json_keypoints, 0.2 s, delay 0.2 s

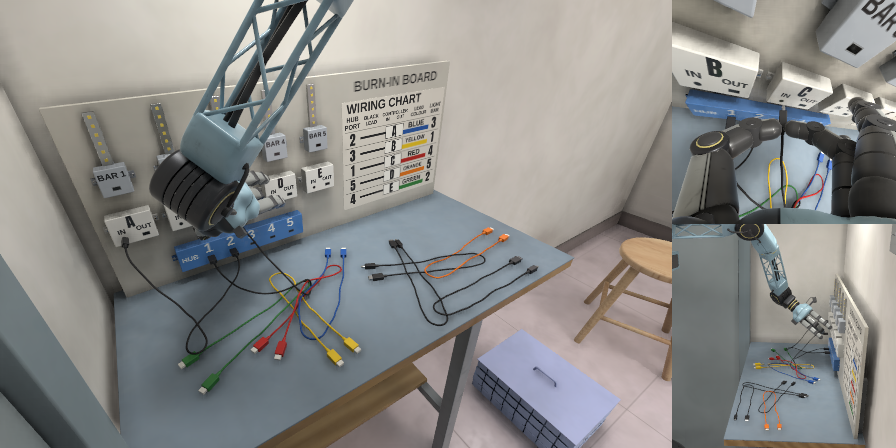R 806 436 161, 81 -9 -58, 18 -90 39, 3, tips 0 -15 158, 30 93 177, 0 11 161, -30 92 177. Camera 146 392 505, 83 -22 -51, -27 -96 -3
{"arm": {"points": [709.6, 446.8, 230.5, 804.3, 445.9, 156.0, 808.4, 425.1, 165.0], "thumb": [0.0, -15.2, 158.5], "index": [30.3, 92.8, 177.4], "middle": [0.0, 11.2, 160.9], "ring": [-30.3, 91.7, 177.2]}}

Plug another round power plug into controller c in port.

{"arm": {"points": [715.2, 444.1, 231.4, 808.7, 444.8, 155.4, 813.7, 427.0, 164.2], "thumb": [0.0, -4.1, 150.6], "index": [30.3, 93.7, 176.6], "middle": [0.0, -6.8, 149.9], "ring": [-30.3, 93.7, 176.7]}}
